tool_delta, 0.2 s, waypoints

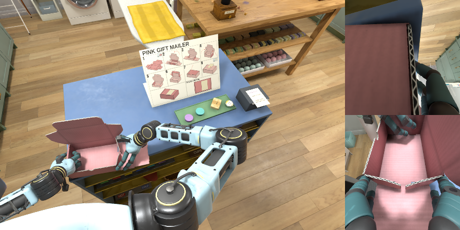R -218 795 325, -68 72 -14, -21 0 98, 112, tips 19 -72 128, 19 76 126, -19 70 129, -19 -69 129. L -427 797 305, -11 69 71, -99 -2 -14, 6, tips 19 17 133, 19 -6 130, -19 -8 129, -19 19 135. Base. Camera 1627, 2 83 56, 100 -2 0

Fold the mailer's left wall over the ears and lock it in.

R500500500500500499500t500502501i500494503m500500500r500501500 L503499505500491500503t501500499i500498499m500500500r500499500 B500500500
